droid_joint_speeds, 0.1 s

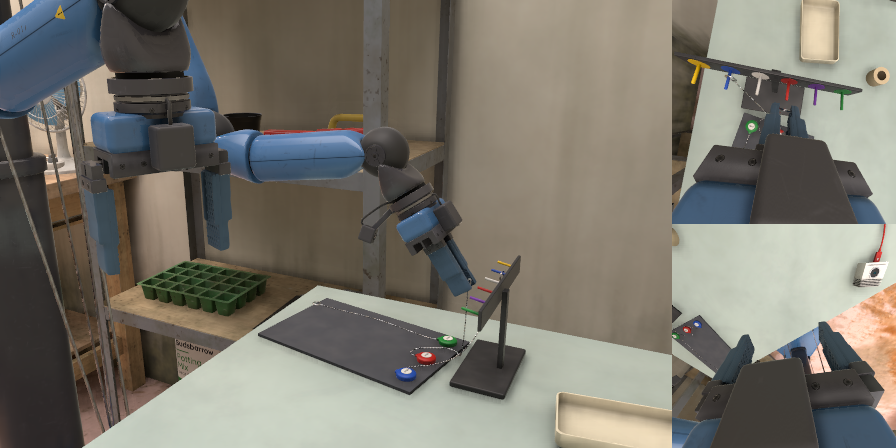R joints -24 48 62 0 -110 24, 633 30 303, 0 0 -100, 0 -100 0, 94. L joints 27 17 79 2 -62 -3, 604 481 143, 51 24 -82, 42 -91 0, 15. Torso joints 801. Camera 1145 -164 478, -76 58 -28, 61 79 -1

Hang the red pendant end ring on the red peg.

[0.00, 0.00, 0.00, 0.00, 0.00, 0.00, 0.00, 0.00, 0.01, -0.03, 0.00, 0.02, 0.00, 1.00, 0.000]
